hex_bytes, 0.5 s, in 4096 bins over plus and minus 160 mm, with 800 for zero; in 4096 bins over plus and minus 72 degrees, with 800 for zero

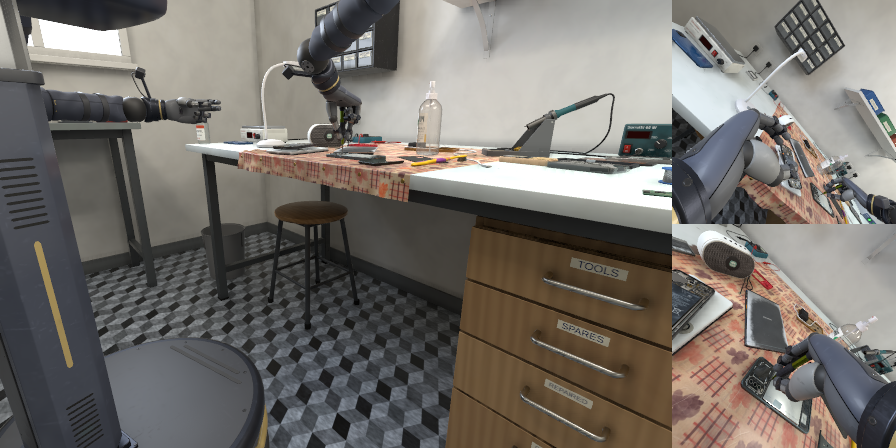R 18 35 959, 10 99 13, 59 -16 79, 4, tips 16 36 124, 25 57 126, 6 54 125, -10 42 58, -21 41 53. L -382 -48 1110, 97 0 -24, -24 0 -97, 35, tips 15 -22 124, 24 -72 125, 6 -72 125, -10 -40 66, -22 -39 59. Base. Camera 856, 0 29 96, 100 0 0

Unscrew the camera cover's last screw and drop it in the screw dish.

8007F5845800800800FFF800800800800800800800800800800800800800800800800800800800800800A3C800800800800800800800800800800800800800800800800800800
